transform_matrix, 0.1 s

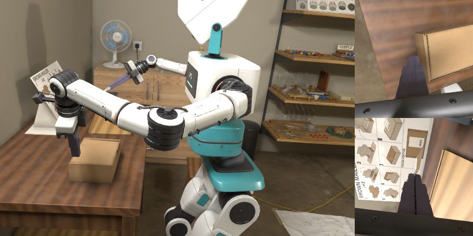R 460 -570 167, 82 21 -54, -56 5 -83, 0. L 527 192 146, -3 -34 -94, -9 -93 34, 0. Base. Camera 371 1118 604, -16 -93 -33, -99 14 9
right matrix: 0.152 -0.558 0.816 0.460 -0.976 0.046 0.213 -0.570 -0.157 -0.829 -0.538 0.167; gripper: 0.000
left matrix: 0.995 -0.092 -0.031 0.527 -0.097 -0.935 -0.342 0.192 0.003 0.344 -0.939 0.146; gripper: 0.000
base: 0.000 0.000 0.000

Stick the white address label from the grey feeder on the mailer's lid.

right matrix: 0.157 -0.573 0.804 0.475 -0.973 0.049 0.225 -0.518 -0.168 -0.818 -0.550 0.170
left matrix: 0.995 -0.092 -0.030 0.527 -0.097 -0.934 -0.343 0.192 0.003 0.344 -0.939 0.146
